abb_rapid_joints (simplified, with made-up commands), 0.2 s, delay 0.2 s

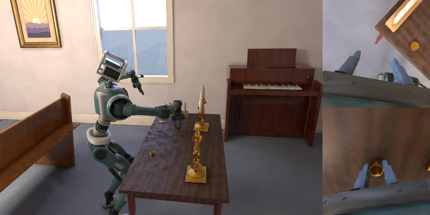R joints 79 15 -89 66 -99 85 -24, 550 -73 30, 0 -1 -100, 97 -26 0, 30. L joints 73 95 -53 128 -90 84 34, 378 389 236, 41 -1 -91, 0 -100 1, 73. Torso joints 296. Base. Camera -242 -1885 930, 32 88 -34, 94 -35 -3
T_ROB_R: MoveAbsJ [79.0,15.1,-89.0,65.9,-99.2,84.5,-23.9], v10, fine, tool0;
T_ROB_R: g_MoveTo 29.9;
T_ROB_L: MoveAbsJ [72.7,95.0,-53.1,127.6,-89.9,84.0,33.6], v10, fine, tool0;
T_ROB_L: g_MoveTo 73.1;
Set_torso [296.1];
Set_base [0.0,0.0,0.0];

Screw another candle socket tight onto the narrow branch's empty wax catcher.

T_ROB_R: MoveAbsJ [79.6,15.4,-88.8,66.7,-99.0,85.1,-24.0], v20, fine, tool0;
T_ROB_R: g_MoveTo 0.0;
T_ROB_L: MoveAbsJ [72.7,95.1,-53.1,127.6,-89.9,83.9,33.6], v10, fine, tool0;
Set_base [-0.1,-0.1,0.0];
